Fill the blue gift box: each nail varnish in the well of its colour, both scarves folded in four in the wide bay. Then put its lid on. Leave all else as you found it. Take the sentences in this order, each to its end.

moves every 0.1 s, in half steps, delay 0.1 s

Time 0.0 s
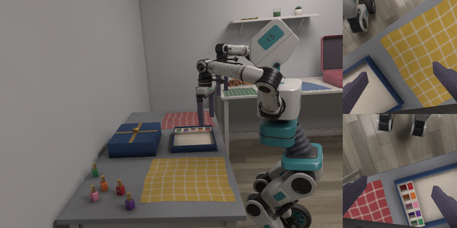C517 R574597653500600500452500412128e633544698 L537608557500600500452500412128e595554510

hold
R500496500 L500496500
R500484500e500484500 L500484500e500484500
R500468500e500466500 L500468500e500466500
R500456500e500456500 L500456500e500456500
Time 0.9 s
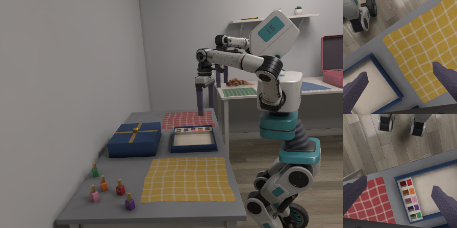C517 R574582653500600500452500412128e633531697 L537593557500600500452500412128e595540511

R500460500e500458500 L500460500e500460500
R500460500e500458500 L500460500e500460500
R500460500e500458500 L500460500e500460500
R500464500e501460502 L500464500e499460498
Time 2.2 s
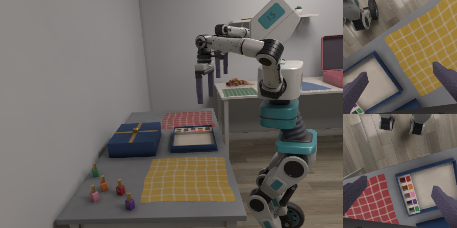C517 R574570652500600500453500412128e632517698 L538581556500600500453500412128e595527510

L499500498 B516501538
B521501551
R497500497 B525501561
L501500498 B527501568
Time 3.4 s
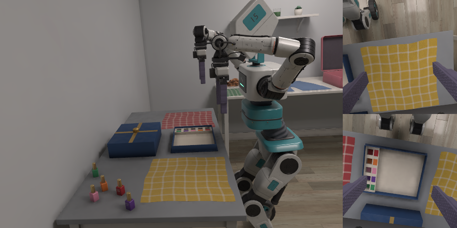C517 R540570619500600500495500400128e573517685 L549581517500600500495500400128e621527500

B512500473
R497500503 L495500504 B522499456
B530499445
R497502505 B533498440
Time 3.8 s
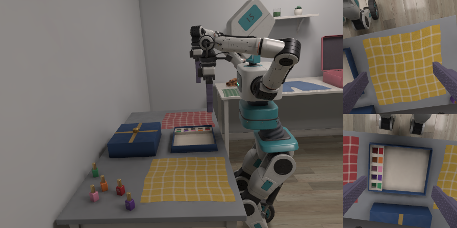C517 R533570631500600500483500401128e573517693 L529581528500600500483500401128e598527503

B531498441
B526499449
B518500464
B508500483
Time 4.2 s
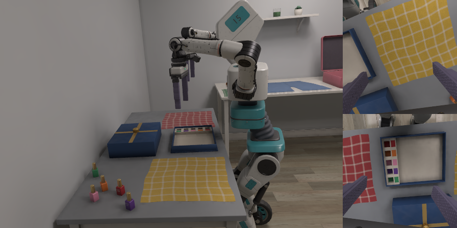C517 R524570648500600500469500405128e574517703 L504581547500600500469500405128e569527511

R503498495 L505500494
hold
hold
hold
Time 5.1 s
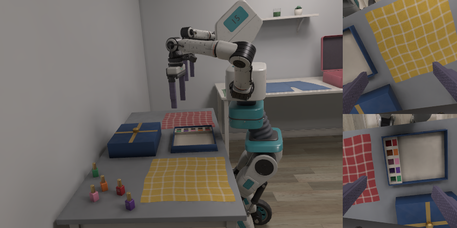C517 R524570648500600500468500405128e574517703 L504581547500600500468500405128e569527511

L483504490500496506500
L473504485499494511500
L464504477500492515500
L454506470499488517500
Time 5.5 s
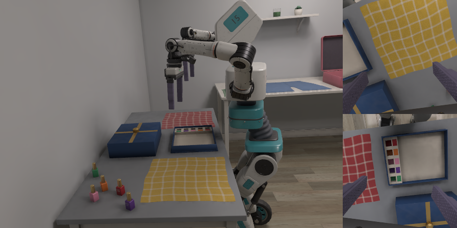C517 R524570648500600500468500405128e574517703 L499582544493600499472497404128e569528510

L443506462498486521500
L435504456497486526500
L431502447496486528500
L424502439494484531500e505514490
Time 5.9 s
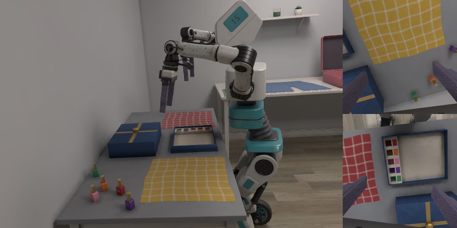C517 R524570648500600500468500405128e574517703 L485583534475597496484491402128e569532507

L417498430493484533500
L415494422492484536500
L415490414490484538500
L414486410487486541500
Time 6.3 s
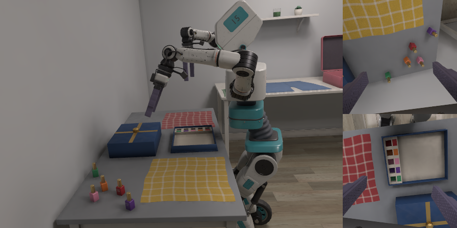C517 R524570648500600500468500405128e574517703 L467582517453587486499483401128e570536505

L415482408485488542500
L417478407483492542500
L421474408481494543500
L426474415479498543500
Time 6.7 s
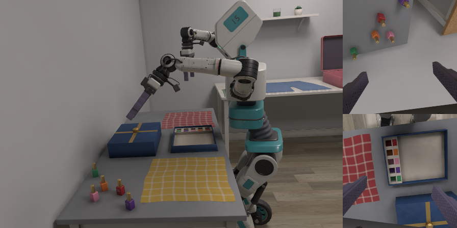C517 R524570648500600500468500405128e574517703 L450578497430567473512474404128e570543501

L431472426477504542500
L435472440474510539500
L439474455473514537500
L445478476471520536500
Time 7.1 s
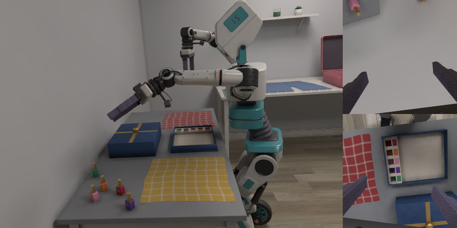C517 R524570648500600500468500405128e574517703 L436572484413538468516461409128e569550498

L449482496467524530500
L453488516466530526500
L459492533465534523500
L466496549464538519500
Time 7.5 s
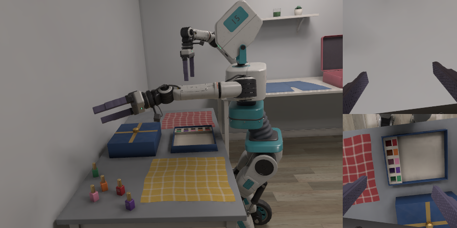C517 R524570648500600500468500405128e574517703 L426569486402514483506441419128e567560496

L472498560461538515500
L478504567458538512500
L485512569457540510500e477530500
L490520567456538506500e482532501
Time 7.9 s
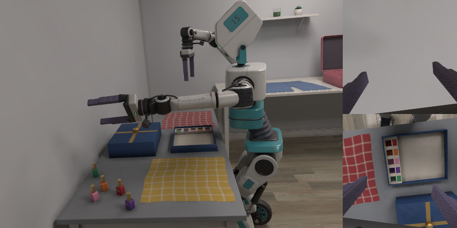C517 R524570648500600500468500405128e574517703 L421570500401503510492419442128e563566496

L494530564454536501500e476530503
L496542557453534497500e476526505
L501552546452532493500e477522507
L504564536451530489500e475520507
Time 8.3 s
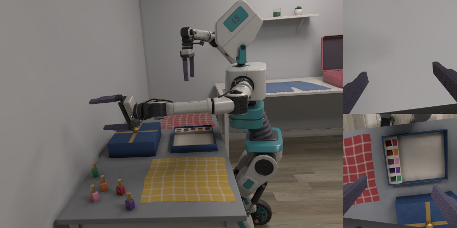C517 R524570648500600500468500405128e574517703 L420579513406513533479405477128e558572497

L505574526452526485500
L508580512453522482500
L510586499454518478500
L515586485455514475500
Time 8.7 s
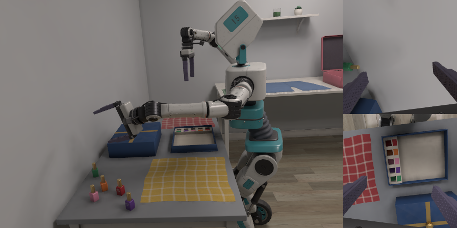C517 R524570648500600500468500405128e574517703 L422599515418542539463409520128e552576499

Re500500500 L517584472457512473500e474506512
L520580461456508471500
L523572450456506469500
L527566442460502470500
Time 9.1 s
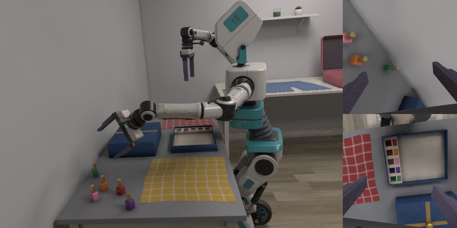C517 R524570648500600500468500405128e574517703 L426613508430566528449427545128e546578502

L528556438463498471500
L531544435464496471500
L533534434467494472500
L534524436469492473500
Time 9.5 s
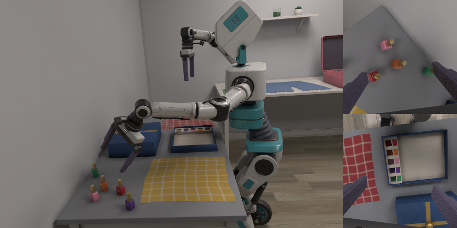C517 R524570648500600500468500405128e574517703 L432623494446584507435453560128e541578504

L534516438470490475500
L533510443473490479500
L533504447476490480500
L532498451480490481500
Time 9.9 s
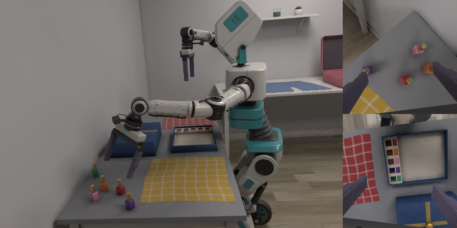C517 R524570648500600500468500405128e574517703 L440626482462591486424478562128e538577507

L529494456481490485500
L526494461483490486500
L523492471486492487500
L518492476489494491500
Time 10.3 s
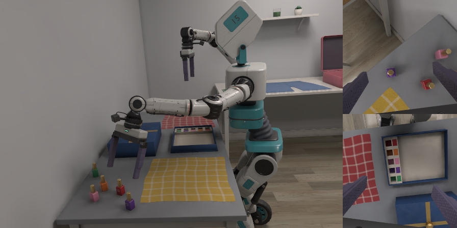C517 R524570648500600500468500405128e574517703 L446624473475592472418495558128e536576508

L515494481492494494500
L511496487494496495500
L506496492497498497500
hold
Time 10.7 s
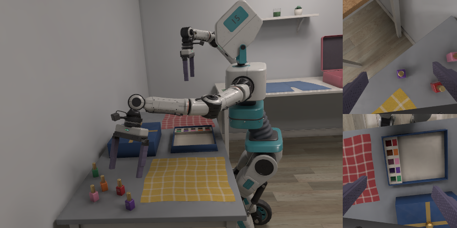C517 R524570648500600500468500405128e574517703 L448623470478592468417499556128e535576509

L500500500
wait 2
R509516518497514497500
R521534538494528495500
R531550558493542491500
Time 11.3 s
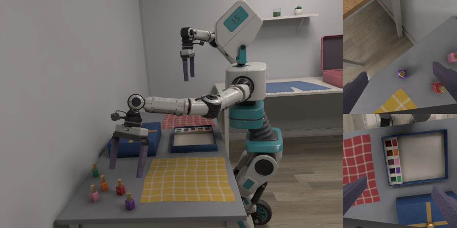C517 R525572651501600499461499408128e575518708 L448624470478592468417500555128e535576509

R537560571490552488500e538512583
R541568578490558488500e548518588
R544570579490560488500e555524588
R542570580488562487500e558532585
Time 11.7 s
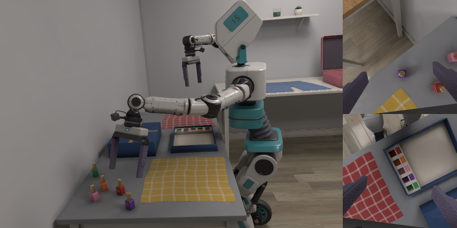C517 R535588668507599489425498434128e585522727 L448623470478592468417500556128e535576509

R542568580488562489500e565536581
R539568578488560493500e575544580
R539568576486560496500
R537568579485560498500e590584582
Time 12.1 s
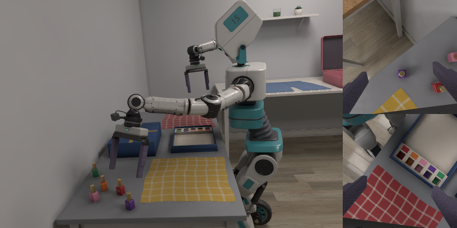C517 R542601683505597477405498470128e601532745 L448623470478592468417500556128e535576509

R535568579485558498500e596610581
R533566578485558498500e597620564
R531562572487554498500e598614543
R524548555491542498500e579592523
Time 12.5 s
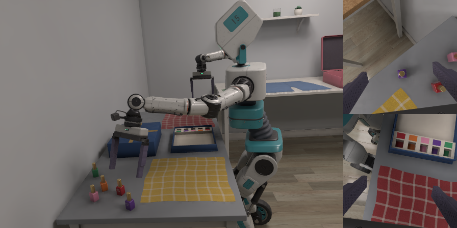C517 R549616700494593465401498514128e623557760 L448623470478592468417500556128e535576509

R517532539494528500500
R508516521498514499500
R502506506
hold
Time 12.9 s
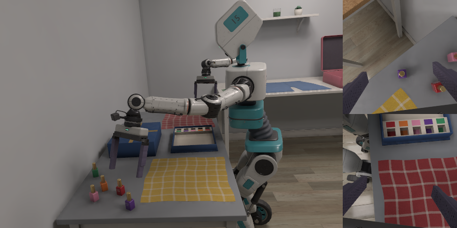C517 R553622707487592462405500532128e630565761 L449623470478592468417500555128e535576509

R500500500
L500504500498500501460
L500528500498500501460
L500554500499500498460
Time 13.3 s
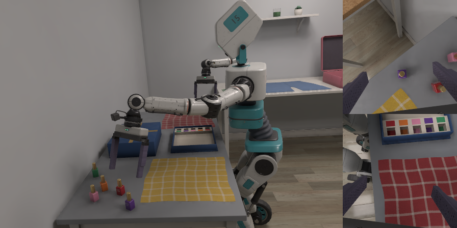C517 R553622707488592463405500532128e630565761 L448624470478592467417500556128e535577508

L499574498499498498460
L498582499500500500460
L500576500500500500460
L502562499500500500460
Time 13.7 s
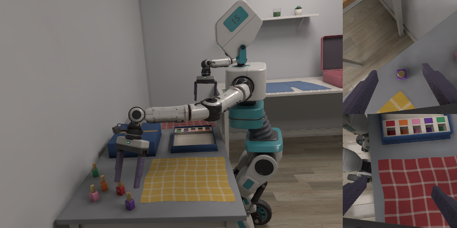C517 R553622707488592463405500532128e630565761 L448640470479592467417501555069e536581508

L500548500
L499540498501500502469
L498524501
hold
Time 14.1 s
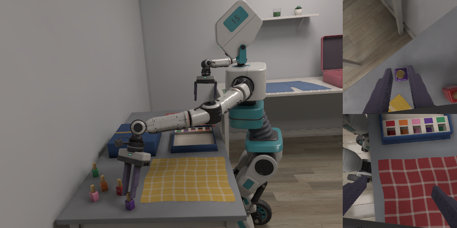C517 R553622707488592463405500532128e630565761 L448650470478592467416500555016e536583509

hold
L501500502
L501478504
L503450510
L512434536500504500500
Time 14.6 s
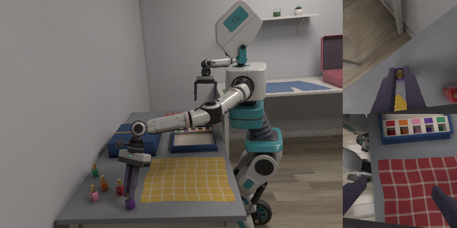C517 R552622707488592463405500532128e630565761 L448647470478592467417500555016e537582508

L523438566500510500500
L533460593499516498500
L538482612501518498500
L541496621501518498500
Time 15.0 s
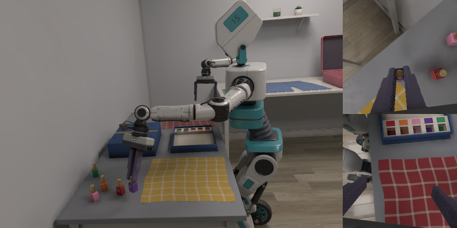C517 R553622707488592463405500532128e630565761 L453636486475592468422501562016e546578502

L542498623502518499500
L542498625502520499500
L544498623501520498500
L542498623501518498500
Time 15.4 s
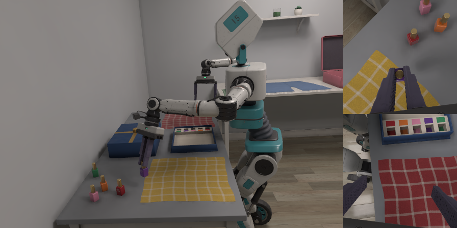C517 R553622707488592463405500532128e630565761 L462636513471591472431501573016e550577500

L542498623501518498500
L542498625501520498500
L542496623502520499500
L540496624502518499500e455508525
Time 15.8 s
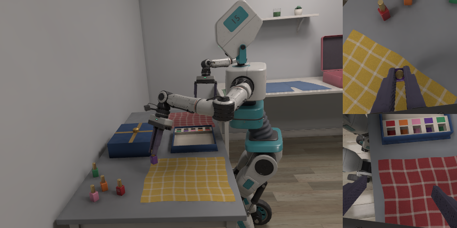C517 R553622707488592463405500532128e630565761 L472635542467592477444501583016e545579503

L542498623501518498500e447508534
L542496623501520498500e440512544
L542498623502520499500
L542498623500518500500
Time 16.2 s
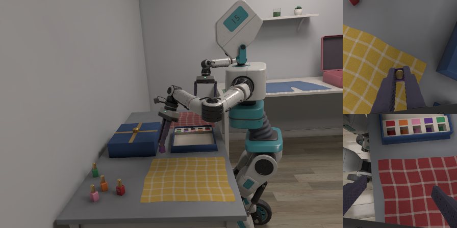C517 R553622707488592463405500532128e630565761 L480634566465592481454501589016e532582512

L541496621500518500500
L541496621502518499500e432506588
L542496623501518498500e434476590
L542496623501520498500e441452598
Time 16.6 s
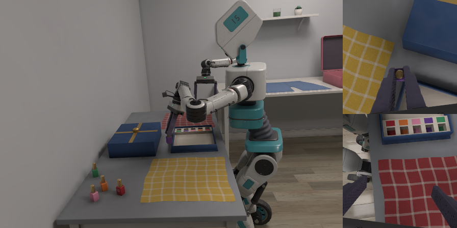C517 R553622707488592463405500532128e630565761 L489633592463592486467501594016e516582530

Re500498500 L541496621500520500500e450440602
L543496621502518499500e460446607
L543496621502518499500e471458615
L543496621502520499500e481470614
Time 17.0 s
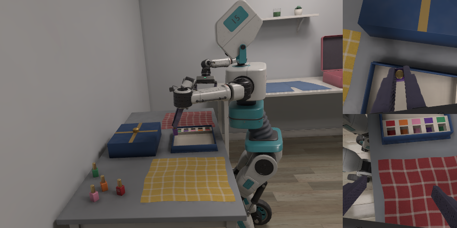C517 R553622707488592463405500532128e630565761 L498632619462592491480501598016e507571555

L543496621502520499500
L543496621502518499500
L541500619502518499500
L537518606502518499500
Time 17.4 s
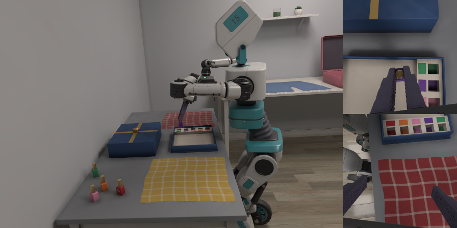C517 R553622707488592463405500532128e630565761 L507632645461592496494501600016e506569581

L531538585502516499500
L519550551
L506548521
L501530504
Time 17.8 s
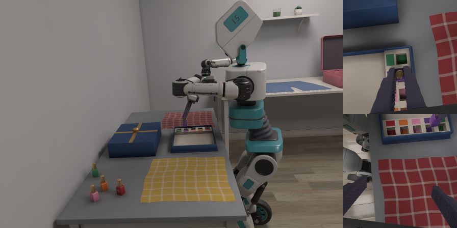C517 R553622707488592463405500532128e630565761 L512640661461592500502501600016e508574592

hold
hold
L500500500
hold
L503500497
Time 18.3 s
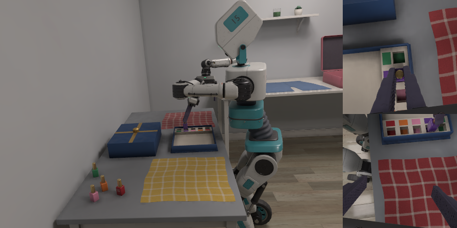C517 R553622707488592463405500532128e630565761 L512642661461592500502500600016e508575592

L507502496
L505514496
L501524498
L500528500
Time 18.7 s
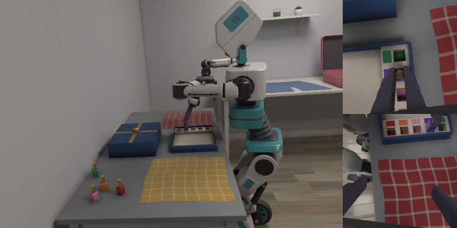C517 R553622707488592463405500532128e630565761 L513645660461592500502500600016e508576592

L500526500
L500516500
hold
L500506500500502500500
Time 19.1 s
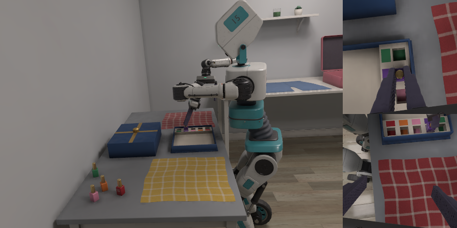C517 R553622707488592463405500532128e630565761 L513648660461592501502500600016e508578592

hold
hold
L500506500499500498510
hold
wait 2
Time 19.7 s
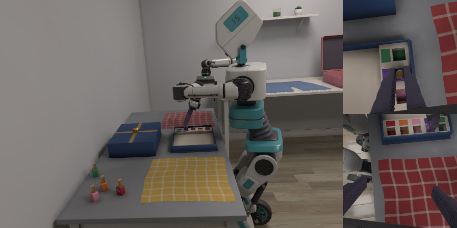C517 R553622707488592463405500532128e630565761 L513648660461592501503500600016e508578592

hold
hold
L500496500
L500472500
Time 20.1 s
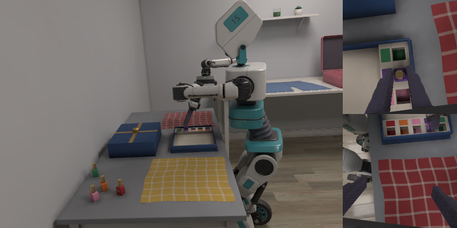C517 R553622707488592463405500532128e630565761 L513649660461592501503501600026e508578592

L500446500
L496424495
L491416482500498500514
L475432451500496500500
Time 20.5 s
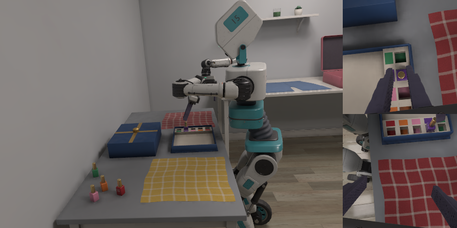C517 R553622707488592463405500532128e630565761 L512634659461592501502500600026e508571589

L462458419500492500500
L450482398500490500500e488484395
L445498389498490501500
L446506386498490501500
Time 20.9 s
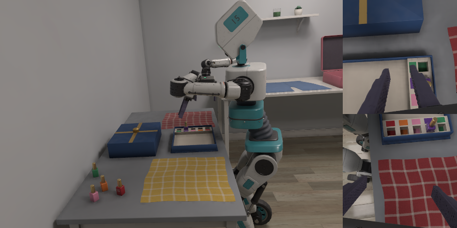C517 R553622707488592463405500532128e630565761 L501628635461592498495500600040e506567568

L445506389500490500500
L445506387500490500500
L445506387498490501500
L447506388498490501500
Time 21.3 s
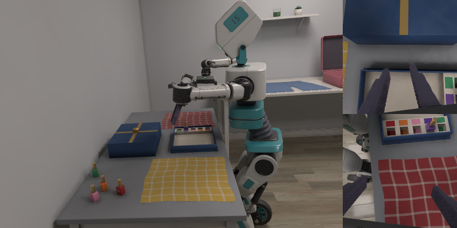C517 R553622707488592463405500532128e630565761 L491630613461592496489500599040e511570541

L447506388498490501500
L445506387498490501500e556504405
L445506387498490501500e558500419
L445504389500490500500
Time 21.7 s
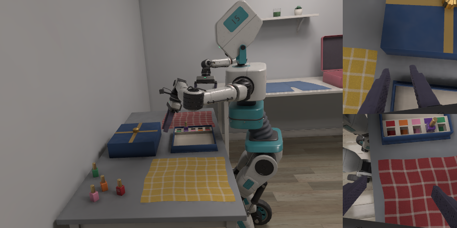C517 R553622707488592463405500532128e630565761 L479631589462592493482500598040e523572521

L445504389500490500500
L445504387498490501500
L446506386498490501500
R500500500 L446506386500490500500
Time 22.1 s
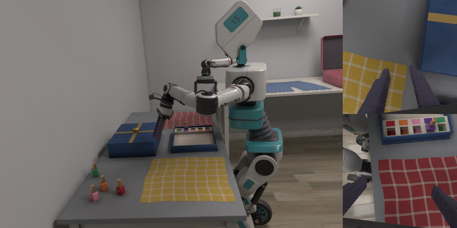C517 R553622707488592463405500532128e630565761 L468632564463592490475500597040e535574509

L445504389500490500500
L445504389499490502500
L447506388499490502500
L446506386498490501500e513498494
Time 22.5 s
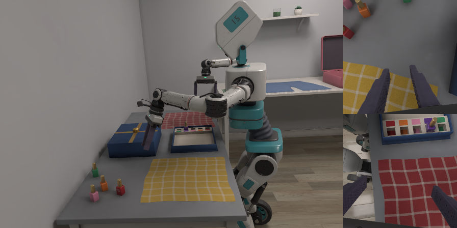C517 R553622707488592463405500532128e630565761 L456633540463592488468500595040e542575504

L445504389498490501500e504494499
L445504389499490502500
L446506391499490502500
L449506396500490500500
